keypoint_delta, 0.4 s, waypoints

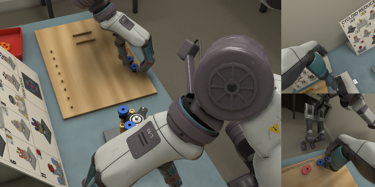R -15 698 809, 1 100 0, 90 0 -43, 29, tips 22 33 153, 34 83 155, 9 83 155. L -11 491 268, 0 100 0, 93 0 37, 119, tips 22 14 152, 30 -130 154, 6 -130 154. Camera 1538, 1 72 70, 100 -1 0

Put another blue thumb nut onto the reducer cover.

R500505500496500502504500498t500499500m500500500 L500500500
